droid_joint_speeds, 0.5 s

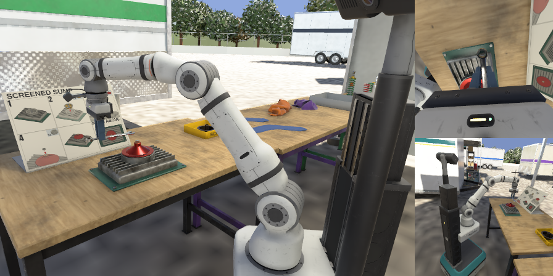R joints 20 34 62 -1 84 -62, 647 -222 140, 0 -1 -100, 67 -74 1, 12. Torso joints 302. Base. Camera 213 685 461, 7 -94 -32, -100 -8 3

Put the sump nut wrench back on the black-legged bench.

[-0.14, 0.01, 0.12, 0.00, -0.13, -1.16, 1.00, 0.000, 0.000, 0.000, 0.000]
